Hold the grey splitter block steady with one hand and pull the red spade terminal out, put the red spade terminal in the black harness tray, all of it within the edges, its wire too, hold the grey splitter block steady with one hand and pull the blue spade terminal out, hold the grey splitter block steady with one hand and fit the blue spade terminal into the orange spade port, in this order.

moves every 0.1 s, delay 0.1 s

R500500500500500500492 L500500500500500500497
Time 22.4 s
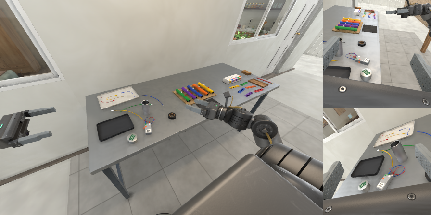C541 R539594362419507558557530577110e616628279 L402580321589507544544510411110e355584226

R495505503498501498500 L505504503499497500500
R486512506495503495479 L514511509497494501492
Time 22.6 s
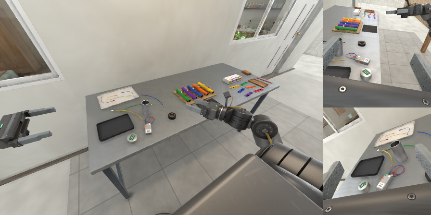C541 R539594362419507558557530576110e616628279 L402580321589507545544510411110e355584226

R478519510491505491500 L523519515495489501500
R473524513489506488487 L529525519494485502496
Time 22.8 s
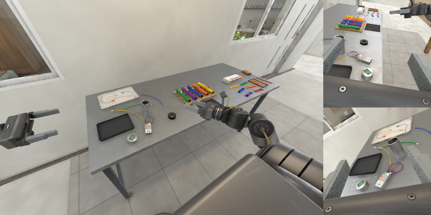C541 R535597364421513559560531574089e615627282 L405583323587509549548508413102e356587225

R469528516488507487500 L532528521493483502500
R464532516487508486488 L534529522493483502495
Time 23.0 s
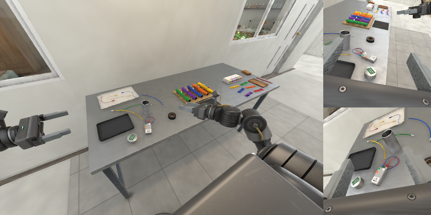C541 R528604368426527562567531567076e614624294 L413590328579514560560504420098e359596224

R463533516486508486500 L534529523493483501500
R464533516486508486487e471478564 L536531523493483501495
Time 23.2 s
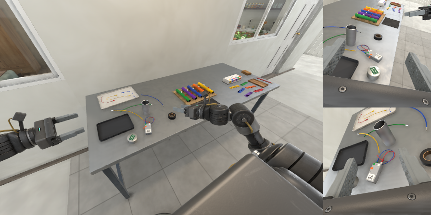C541 R522609370431537562572531562064e613622299 L418594331573517566566502425093e361598225

R466532516487507486500e467471565 L537533523493483502500
R466530515487507486487e465463565 L537533522493483502495
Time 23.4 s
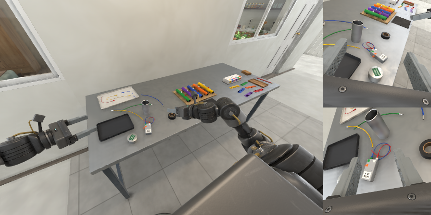C541 R513617374440551561579529553051e604615318 L428602337563522574576499436088e367606229

R468530515486508486500e459457563 L537532522493482502500
R468530515486508486487e450459556 L537532522493482502495
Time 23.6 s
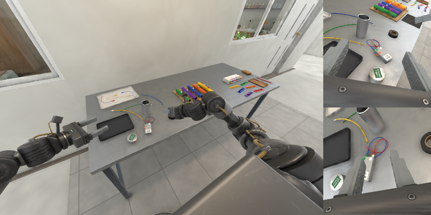C541 R508621377447560560584526548038e601611325 L433607340556525579582497443083e370609231

R466531514486507486500e444459550 L537533522492482502500
R466531513487507485493e442456544 L537532522492482502495
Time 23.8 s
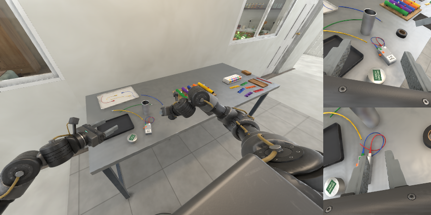C541 R502628380456570556588523541025e591604336 L440613345546530584588496453078e376615235

R466530513487507485500e438457536 L537532522492481503500
R466529514487507486500e435464526 L537533521492481503496
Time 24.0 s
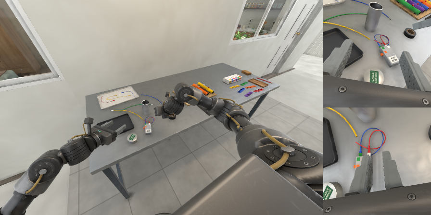C541 R495634383466579552592517535018e580595345 L448619349535535587593495465073e385620240

R467528513487507487500e433471517 L537533521492482502500
R469527511487508487500e432475510 L538533521493483502500
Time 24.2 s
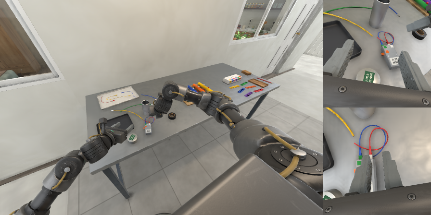C541 R488640386476586546595511529018e567588351 L455625353523540589597495477069e396625245

R474522508489506488500e438478504 L537532520493483503500
R480516506492505491500e453480501 L534532517493483503500
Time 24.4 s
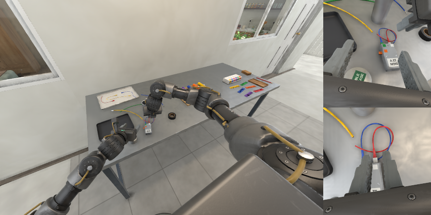C541 R482645388486591539597505523018e554583353 L462632358513545589599495488069e406628249

R489509503495503495500 L532529516493483503500
R496503501 L532528516493483503500
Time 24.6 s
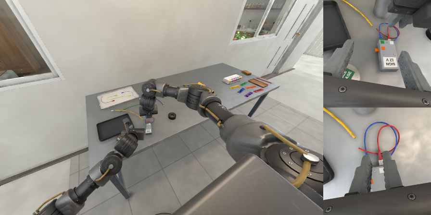C541 R479648389493593535598501519018e544579353 L469638361502549587600496500069e415627255

L528523515494485502500
L521517511496489502500
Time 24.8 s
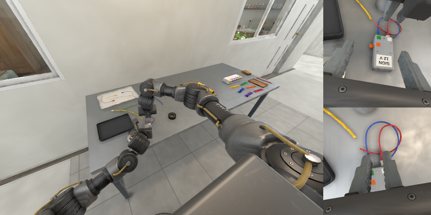C541 R478648390494594534598500519018e540577353 L476645365489554583599499514069e428622265

L512510506497494501500
L504503502499497501500
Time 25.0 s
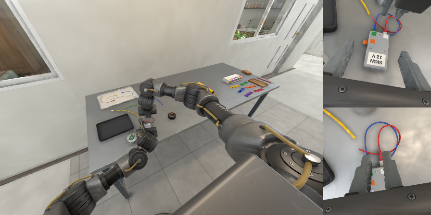C541 R478648390493594534598500519018e540577353 L479647366485556582598500519069e433621268

hold
L500500500500500500500
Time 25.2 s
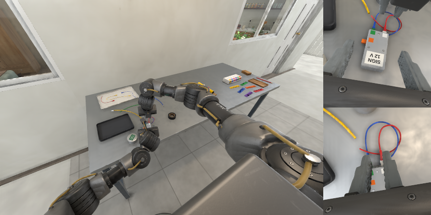C541 R478648390493594534598500519018e541577353 L479647366484556581598500520069e434620268

hold
L500500500
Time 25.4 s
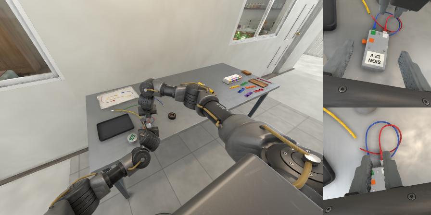C541 R478648390493594534598500519018e541577353 L480647366484556581598500519069e434620268

R500501500 L499502501
R500504500 L499512505500501500500
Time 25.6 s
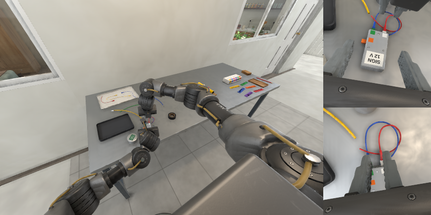C541 R478648390493594534598500519018e540577353 L479647366484556581598500519069e434620268

R500507501e499499500 L500521508500502500500
R501508501e499496501 L501523507500502500500
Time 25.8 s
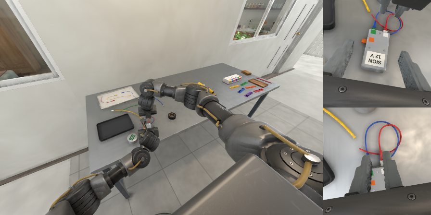C541 R478650390494594533598500519018e541578353 L479652368485556581598500518069e435621268

R501507501e500496501 L501521504
R501507501500501500500e501497501 L500518501
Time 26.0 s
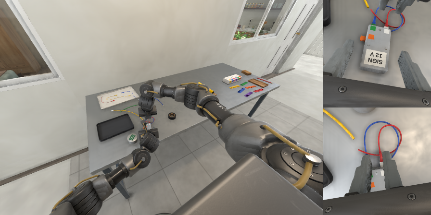C541 R478651390494594534598500519018e540577353 L479655369486556582598500517069e436622267

R501507501e499499500 L500515500
R501507501e499499500 L500509499
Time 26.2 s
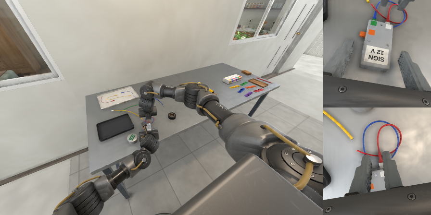C541 R479652390494594534598500518018e540576354 L479659369486556582598500517069e438623266

R501508500e500499500 L500504500500500500460
R501508501 L500501500500500500460
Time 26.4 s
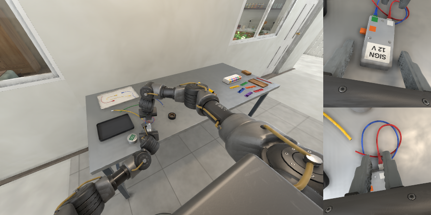C541 R479654390494594534598500518018e540576353 L480660369486556582598500517069e438623266

R501507501500501500500 L500500500500500500460
R500508500 L500499499500500500460
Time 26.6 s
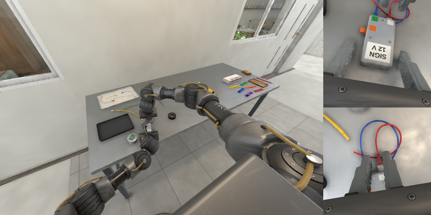C541 R479656391494594534598500518018e540577353 L479660369486556582598500517052e438623266

R500509500 L500500500500500500460
R500511500 L500500500500500500490
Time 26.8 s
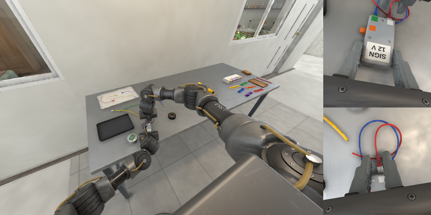C541 R479657390494594534599500517018e540577353 L479660369486556582598500517043e438623266

R500511500 L500500500500500500490
R500509499 L500500500500500500490
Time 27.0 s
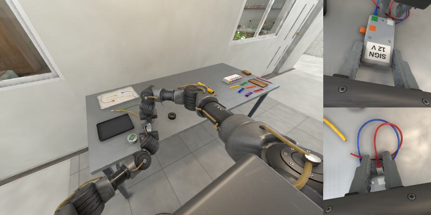C541 R479659391494594534598500517018e540578353 L480660369486556582598500517043e438623266

R500506500
R500504500
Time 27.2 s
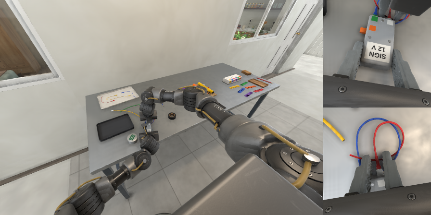C541 R479661390494594534599500517018e540579353 L479660369486556582598500517043e438623266

hold
hold
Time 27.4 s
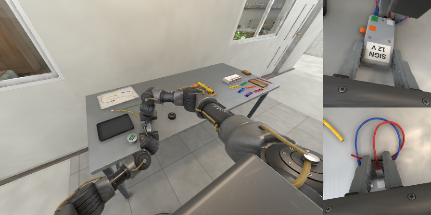C541 R479662391494594534598500517018e540580353 L479660369486556582598500518043e438623266

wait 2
R499499499
R499499499500500500482 L500501500
hold
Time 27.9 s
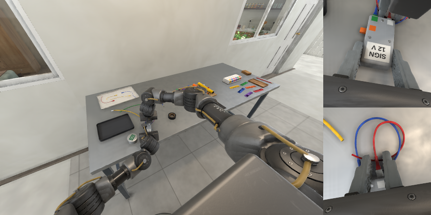C541 R479661390494594534599500517018e539580353 L479660369486556582598500518043e438623266

hold
hold
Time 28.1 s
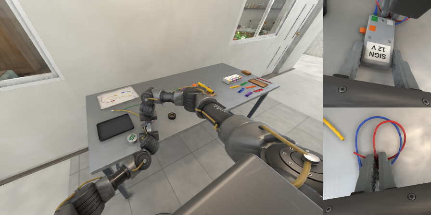C541 R479661390494594534599500517007e540580353 L479660369485556582598500518043e438623266

hold
R499500502 L500501499
R499500504
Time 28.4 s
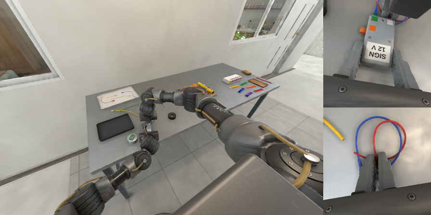C541 R479661390494594533598500517006e539580353 L479660369485556582598500518043e438623266

R499500507 L501501498
R498500510 L501501497500501500500
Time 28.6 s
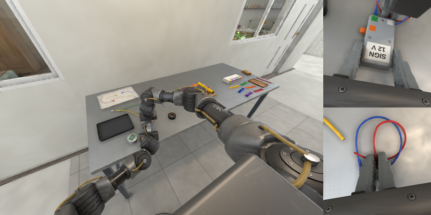C541 R479661391494594533598500518006e539580353 L479660369485556582598500518043e438623266

R498499513
R498499516 L502501495
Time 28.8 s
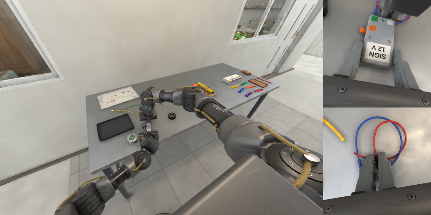C541 R478661392494595532598500518006e538580352 L479660370485556582598500518043e438623266

R499499516 L502501496
R499500510 L500501500
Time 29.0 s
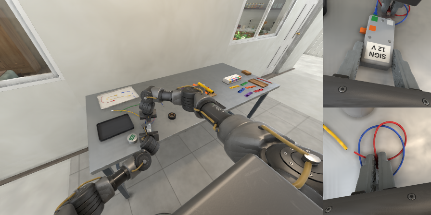C541 R478661395494594533598500517006e537579352 L480660368486556582599500517043e438623266

R499500508 L499501502
R499500507 L499501502
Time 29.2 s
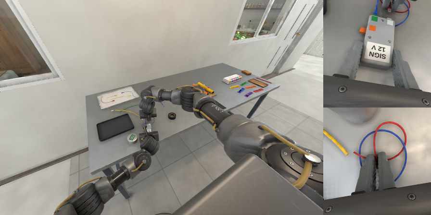C541 R478661396494594534598500517006e536579352 L480660369486556582599500517043e438623266

R499500505
R499500502
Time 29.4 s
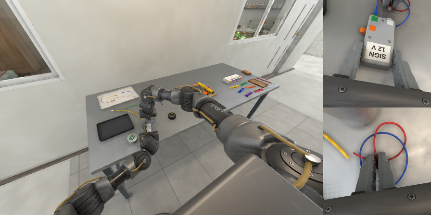C541 R477661398494594534598500517006e535579352 L480660369486556582599500517043e438623266

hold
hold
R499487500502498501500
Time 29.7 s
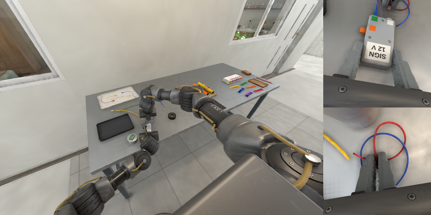C541 R477661398494594534598500517006e535579352 L480660369486556582599500517043e438623266

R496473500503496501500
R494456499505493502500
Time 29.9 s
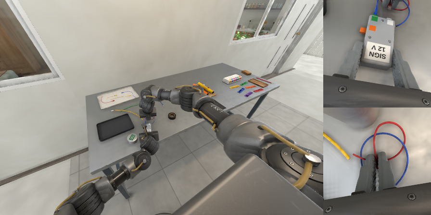C541 R477660398494594534598500518007e536578352 L480660369486556582599500517043e438623266

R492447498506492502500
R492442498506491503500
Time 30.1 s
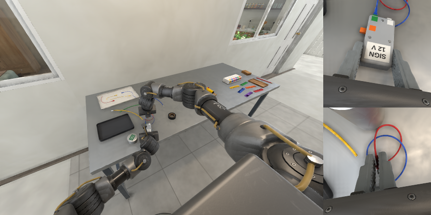C541 R476652398491592537597501522008e539574354 L480660369486556582599500517043e438623266

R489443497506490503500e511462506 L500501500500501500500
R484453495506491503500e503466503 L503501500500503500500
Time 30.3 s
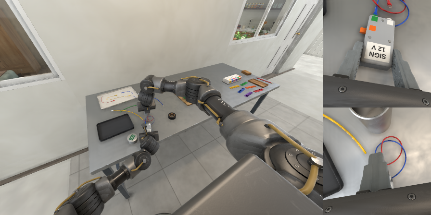C541 R474640397487590541596501528000e542569355 L480660369486556582599500517043e438623266

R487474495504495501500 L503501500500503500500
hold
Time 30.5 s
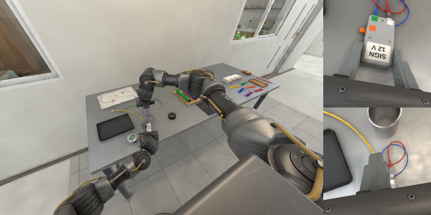C541 R471628396481588544593502536000e542560356 L480660369488556582599500515043e437623266

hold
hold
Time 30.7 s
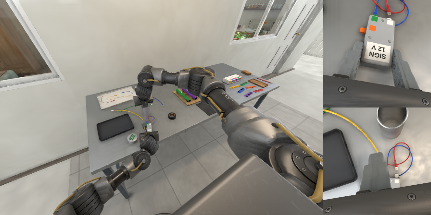C541 R470627396481587545593501536000e542560356 L481660369488556582599500514043e437623266

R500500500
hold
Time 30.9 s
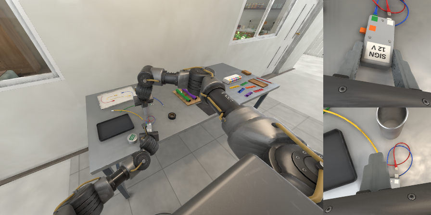C541 R470628396481587545593502536000e542560356 L480660369488556582599500514043e437623266

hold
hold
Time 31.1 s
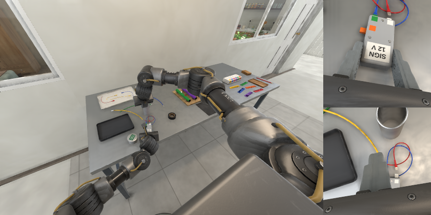C541 R470628396481587545593502536000e542560356 L480660369488556582599500514043e437623266

hold
R504511500499500499515
R508522499497499498500
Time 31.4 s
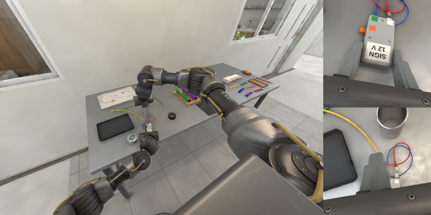C541 R470628396481587545593502536000e542560356 L480660369488556582599500514043e437623266

R512535498495499497500
R515542498493499497500
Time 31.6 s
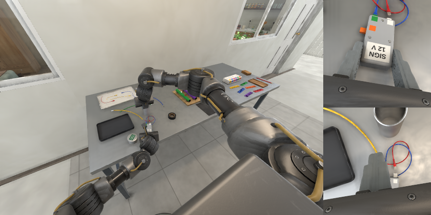C541 R471632395482588543593501537005e543562356 L480660369488556582599500514043e437623266

R516545497493500497500
R515542497494500497500
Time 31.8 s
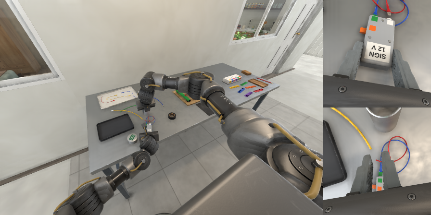C541 R474640395484591539593501537015e543566356 L480660369488556582599500514043e437623266

R511532497495499497500
R507521498
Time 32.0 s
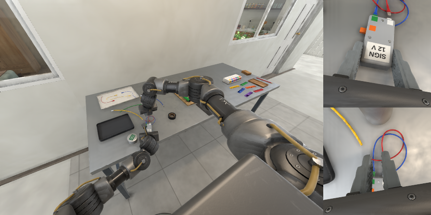C541 R477648394486593535593500537015e544570355 L480660369488556582599500514043e437623266

R503510500
R501504500499500500500
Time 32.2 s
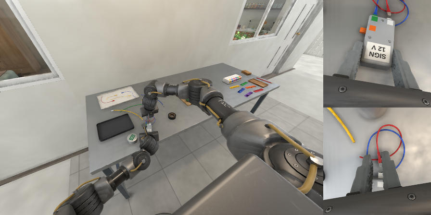C541 R479653394487594532593500538015e544572355 L480660369488556582599500514043e437623266

hold
hold
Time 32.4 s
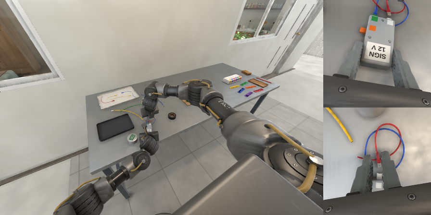C541 R479654394487594532593500538015e544573355 L480660369488556582599500514043e437623266

hold
R500509500500501500500
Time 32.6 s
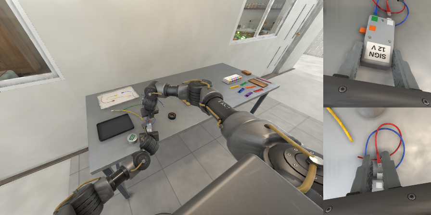C541 R479654394487594532593500538015e544573355 L480660369488556582599500514043e437623266

R500517499500502500500
R500520499
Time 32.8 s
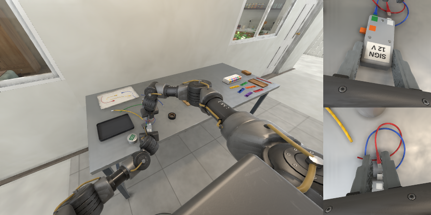C541 R479656394487594532593500537015e544573355 L480660369488556582599500514043e437623266

R500515500501501500500
R501509501
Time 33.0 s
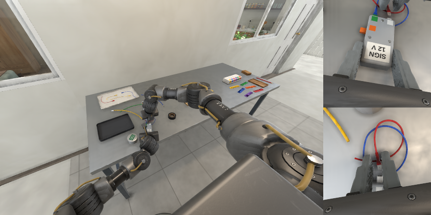C541 R479660393488594532593500536015e543576354 L480660369488556582599500514043e437623266

hold
R500501500
